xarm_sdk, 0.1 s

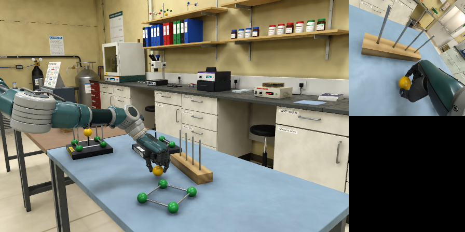R 566 -449 35, 0 0 -100, 72 -69 0, 20, tips 15 22 124, 16 71 126, 7 44 69, -10 40 61, -21 40 55. Base. Camera 102 -1274 421, 54 82 -20, 83 -55 -2
arm.set_servo_cartesian([566.4, -449.5, 34.9, 179.9, 0.0, 46.2])
arm.set_gripper_position(177)
arm.move_thumb(15.0, 22.3, 124.2)
arm.move_index(15.9, 70.8, 125.5)
arm.move_middle(6.6, 43.8, 68.8)
arm.move_ring(-9.7, 40.0, 61.4)
arm.move_little(-20.9, 40.1, 55.2)
base.move(0.0, 0.0, 0.0)

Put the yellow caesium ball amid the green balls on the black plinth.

arm.set_servo_cartesian([580.5, -424.1, 58.3, 179.9, -0.1, 47.9])
arm.set_gripper_position(46)
arm.move_thumb(16.3, 36.8, 121.2)
arm.move_index(17.4, 57.0, 122.3)
arm.move_middle(6.6, 43.8, 66.9)
arm.move_ring(-9.7, 40.0, 59.7)
arm.move_little(-20.9, 40.0, 53.5)
